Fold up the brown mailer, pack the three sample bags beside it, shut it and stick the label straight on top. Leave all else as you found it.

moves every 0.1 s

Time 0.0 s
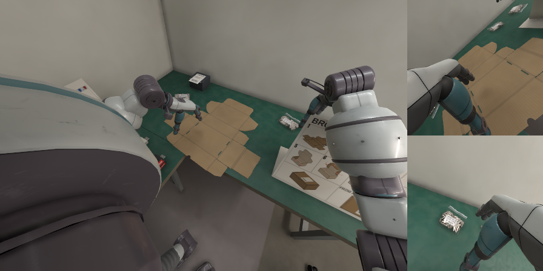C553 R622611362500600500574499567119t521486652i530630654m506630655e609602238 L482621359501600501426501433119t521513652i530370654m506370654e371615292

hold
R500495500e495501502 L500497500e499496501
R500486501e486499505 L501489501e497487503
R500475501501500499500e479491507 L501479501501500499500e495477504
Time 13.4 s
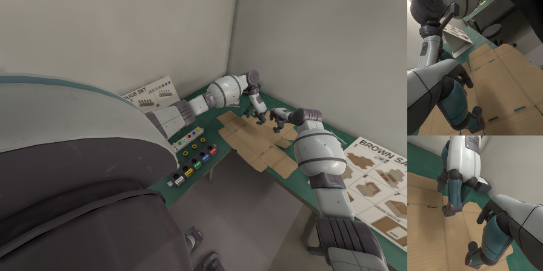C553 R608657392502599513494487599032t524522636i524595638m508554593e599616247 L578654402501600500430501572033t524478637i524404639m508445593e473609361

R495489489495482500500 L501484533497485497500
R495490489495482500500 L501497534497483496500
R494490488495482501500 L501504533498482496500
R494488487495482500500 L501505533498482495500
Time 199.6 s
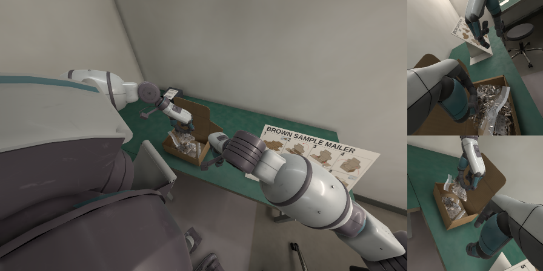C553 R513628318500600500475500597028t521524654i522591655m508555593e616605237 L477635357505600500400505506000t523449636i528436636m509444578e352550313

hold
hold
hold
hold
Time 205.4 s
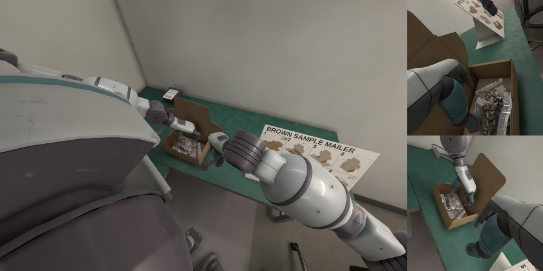C553 R513628319500600500475500597028t521524654i522591655m508555593e616605237 L479658362506600501402506483042t521485647i522399648m509446593e362541332

Lt501501503
Li500500501
hold
hold
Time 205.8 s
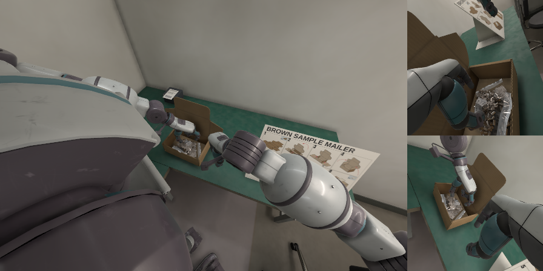C553 R513628319500600500475500597028t521524654i522591655m508555593e616605237 L479658362506600501402506483042t522485649i522398650m509446593e361541331

hold
L501499501
hold
hold
hold
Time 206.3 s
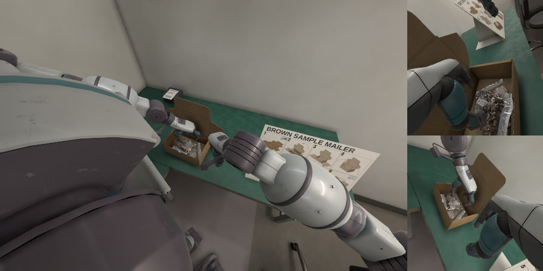C553 R513628319500600500475500597028t521524654i522591655m508555593e616605237 L479658362506600501402506483042t522485649i522399650m509446593e361541331

L496480497500502501500e491497486
L492460494499505502500t500499497i500502497e481491473
L486452493499506503500t501495491i501505492e480489468
L481455493499507504500t501496491i501505492e482490468
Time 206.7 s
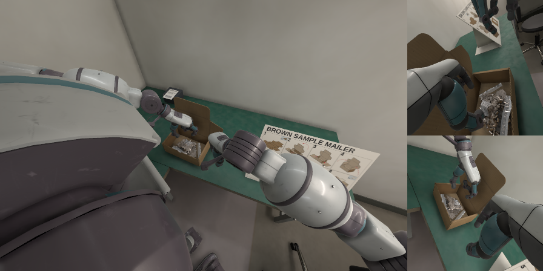C553 R513628319500600500475500597028t521524654i522591655m508555593e616605237 L475642360503600501401503489036t522481644i522403644m509446593e356538323

L478457494499508505500t501496492i501504492e484491469
L479460495499508505500t502496492i502504492e486493472
L486475498499505504500t501497497i500501500
L495491499t501494499i501505500m500500498
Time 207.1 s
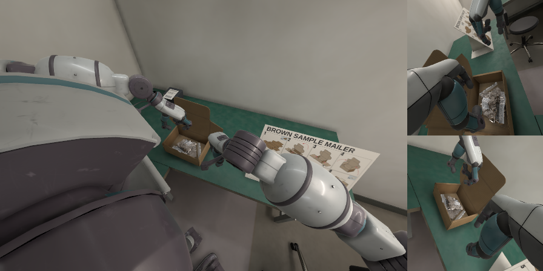C553 R513628319500600500475500597028t521524654i522591655m508555593e617605237 L468629358497600500400497498030t524477636i524406638m509446593e350535311

Lt500500499i500501498m499500500
Lt500499500i500500499
Lt500495499i500504499m500500498
L500500500t500501499i500499499m501500500
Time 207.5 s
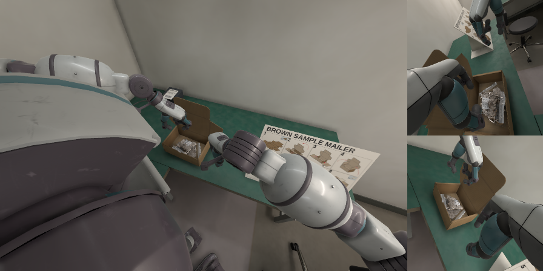C553 R513628319500600500475500597028t521524654i522591655m508555593e616605237 L468629358497600500400497498025t524473636i524410637m508446592e350535311

R502500500 L502500501t500500499i500501499 B499500502
R505500501500501500500 L505500502500501500500t500497499i500504498m500500498 B498500504
R507500502 L508500503t500501499i500499499m499500501 B496500506
R509500502500502500500 L511500504500502500500 B495500507
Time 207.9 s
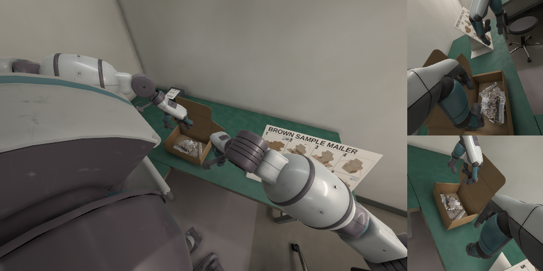C553 R515628319500600500477500597028t521524654i522591655m508555593e617605235 L470629359496600500400496499024t524473634i525411635m508446592e352535314

R511500501500502500500 L514500505500502500500m500500502 B494500509
R513500501500502500500 L517500506500502500500i500499500 B493500512
R515500503500503500500 L519500507500503500500 B492500514
R517500503500503500500 L521500507500503500500e512506522 B491500515
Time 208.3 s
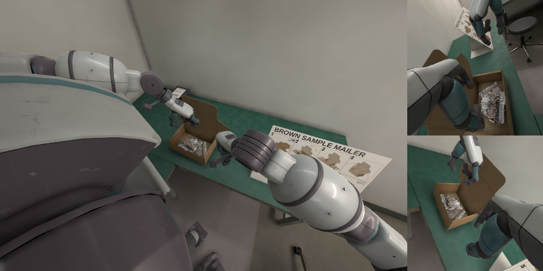C553 R521628320500600500481500598028t521524654i522591655m508555593e620604232 L478629362496600500400496503027t524475634i525408635m509446593e357536324

R519500503500503500500 L524500508501503500500e514506524 B490500516
R521500503500504500500 L527500508501504500500e517506527 B489499518
R522500502500504500500 L529500508500504500500 B488499520
R524500502500504500500 L531500508500504500500 B487500521
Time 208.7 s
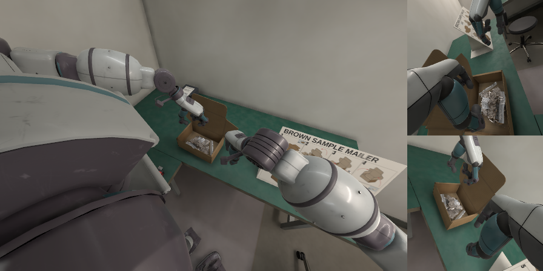C553 R530628321499600500486500599028t521524654i522591655m508555593e623603227 L489629365496600500400496509027t524475634i525408635m509446593e365539336

R526499502500504500500 L532500508500504499500 B486500522
R526500502500505500500 L533500509500505499500 B486500522
R526500501500505499500 L534500508500505500500 B486499523
R528500501500505499500e510492484 L536500507501505500500 B485499524
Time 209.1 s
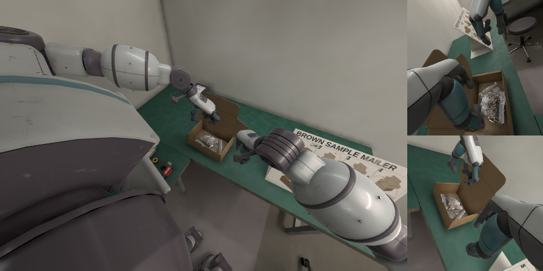C553 R540628322500600500492500600028t521524654i522591655m508555593e627601221 L502629368496600500401497515027t524475634i525408635m509446593e375540347

R530500501500505500500e511492483 L537500507501505500500 B485499525
R530500500500505500500 L537499506500505500500 B485500525
R528501499500505500500 L537500505500505500500 B485500525
R528499500501505500500 L538500506500504499500 B485500525
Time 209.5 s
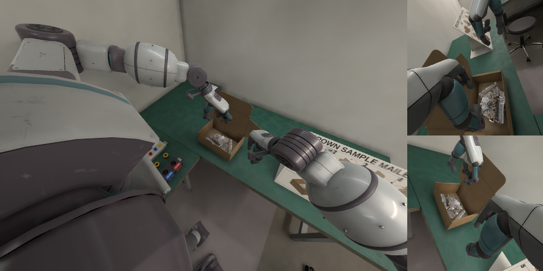C553 R554628323500600500500500600028t521524654i522591655m508555593e631599213 L519629372496600501403496523027t524475634i525408635m509446593e391542361

R528499499500505500500 L537500505500504499500 B485499524
R528500497500505500500 L536500503500505500500 B485499524
R528500497500505500500 L536499502501505500500e536500520 B486500524
R527500497500504500500 L535500502501504500500 B486500523
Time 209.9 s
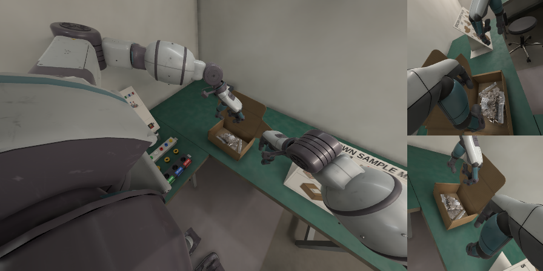C553 R564628322499600500506500600028t521524654i522591655m508555593e634597207 L533629373496600501404496529027t524475634i525408635m509446593e403544369

R526500498500504500500e507492484 L533500503500504499500 B487500522
R524500497500504500500 L531501501500504500500 B487499520
R522500496500504500500 L529500500501504500500 B488499519
R520500496500504500500 L527500499500504500500 B489500518
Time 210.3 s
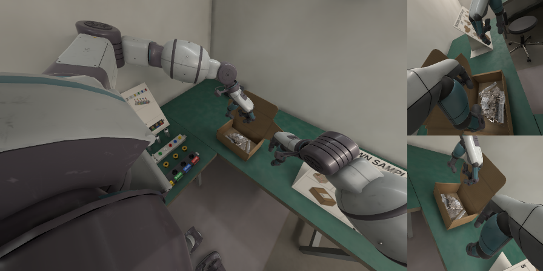C553 R575628321499600500513500599028t521524654i522591655m508555593e636594200 L547629374496600501406496535027t524475634i525408635m509446593e419544376

R520499496500503500500 L525499499500503499500 B490500517
R517500498500503500500 L523500501500503499500 B491500515
R515501498500503500500 L520501500500503500500 B492500514
R513501497 L518501500500502500500 B493500512
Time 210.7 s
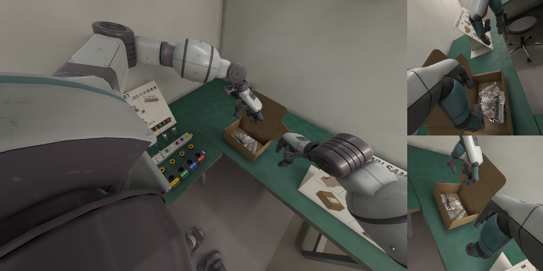C553 R582628320499600500517500599028t521524654i522591655m508555593e637593196 L556629374497600501408497539027t524475634i525408635m509446593e427546378

R511500498500502500500 L515500499500502500500 B494500510
R509500498 L512500499 B495500508
R507500499500501499500 L509500499 B496500506
R504500499 L505501500 B497500503
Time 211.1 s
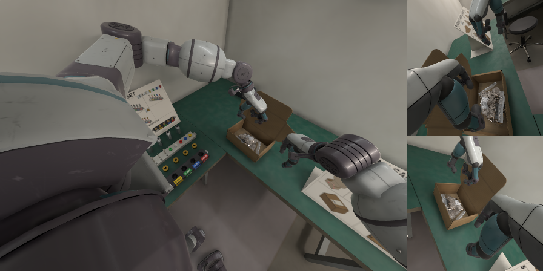C553 R586628319500600500519500598028t521524654i522591655m508555593e638593193 L561629373497600501409496540027t524475634i525408635m509446593e432546380

R502500499500501500500
L501500500500501500500
hold
hold
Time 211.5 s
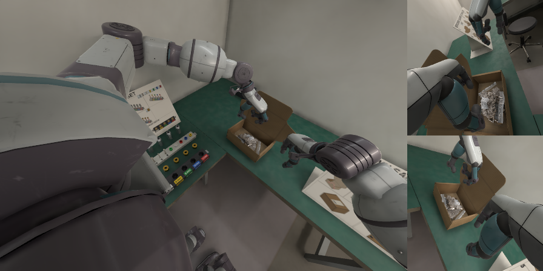C553 R586628319500600500519500598028t521524654i522591655m508555593e638593193 L562629373497600501409496541027t524475634i525408635m509446593e433546380

hold
hold
hold
Le499506499
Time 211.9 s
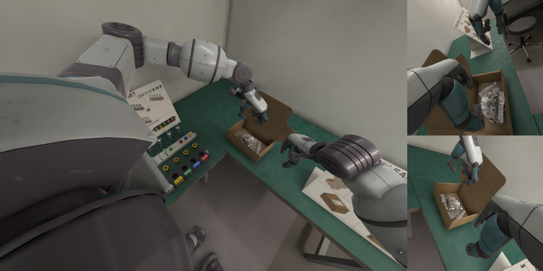C553 R586628319500600500519500598028t521524654i522591655m508555593e638593193 L562629373497600501409497541027t524475634i525408635m509446593e433546380

Le497514498
Le496518498
Le497519498
Le497519497
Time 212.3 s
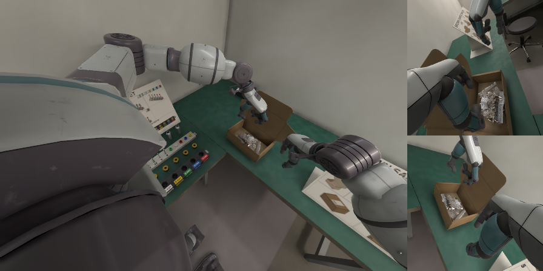C553 R586628318500600500519500598028t521524654i522591655m508555593e638593193 L561629373496600501409496541027t524475634i525408635m509446593e431553379

Le497518496
L500500499e498519496
Le498519496
Le499519496
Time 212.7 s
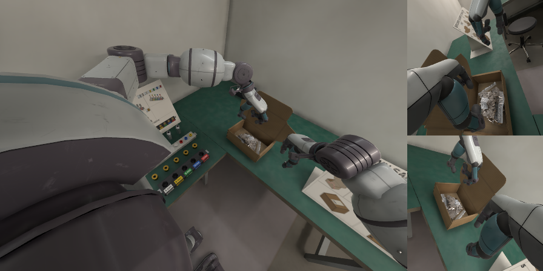C553 R586628319500600500519500598028t521524654i522591655m508555593e638593193 L562629374497600501409496541027t524475634i525408635m509446593e430561377

L501500500e499519496
Le500521496
Le500521495
Le500521494
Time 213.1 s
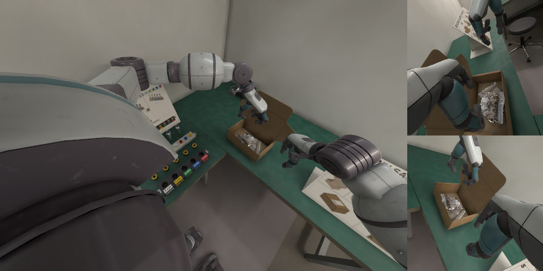C553 R586628318500600500519500598028t521524654i522591655m508555593e638593193 L562629373497600501409497541027t524475634i525408635m509446593e430569375

Le501521494
Le502523493
Le502523493
Le503523492
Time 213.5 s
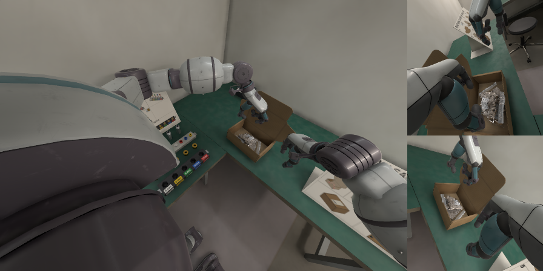C553 R586628319500600500519500598028t521524654i522591655m508555593e638593193 L562629374497600501409497541027t524475634i525408635m509446593e430579372

Le504525491
L501500500e505525491
Le506526490
Le507527489
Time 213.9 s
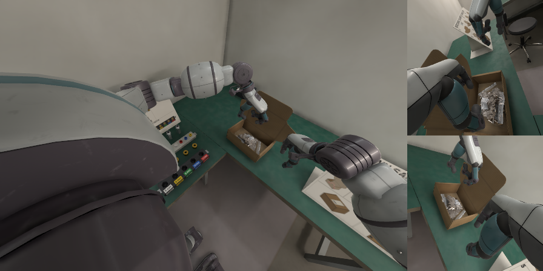C553 R586628318500600500519500598028t521524654i522591655m508555593e638593193 L562629373497600501409497541027t524475634i525408635m509446593e432589368

Le508527488
Le509528487
Le508521490
hold
